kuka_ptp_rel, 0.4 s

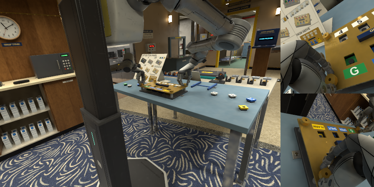R joints 45 39 -62 95 93 -77 -81, 499 -118 914, 0 -1 -100, -71 71 -1, 16, tips 16 33 134, 26 64 135, 6 66 135, -11 46 60. L joints -15 28 -53 130 -29 -84 67, 337 176 916, 0 1 -100, -97 -24 -1, 14, tips 16 -34 134, 26 -67 135, 6 -63 134, -11 -47 60. Torso joints 918. Base. Camera -352 -622 1196, 61 72 -33, 74 -66 -9

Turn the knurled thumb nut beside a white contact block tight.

R: PTP_REL {A1 -16.33, A2 3.79, A3 6.63, A4 15.21, A5 -34.17, A6 18.98, A7 55.70}
R: GRIP(1.3)
R: SET_middle({middle_x 0.2, middle_y -0.6, middle_z -1.0})
L: PTP_REL {A1 14.69, A2 25.13, A3 -9.50, A4 3.33, A5 27.56, A6 30.17, A7 -26.65}
L: GRIP(0.2)
SET_torso({t1 -0.9})
